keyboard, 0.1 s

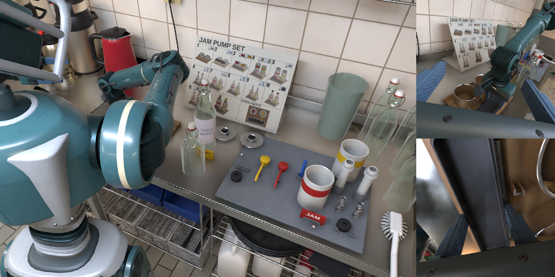R -293 779 887, 22 97 -10, 44 0 90, 54. L -500 545 937, 98 10 16, 16 1 -99, 110. Base. Camera 819, 0 68 73, 100 0 0

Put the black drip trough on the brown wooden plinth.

R> z12
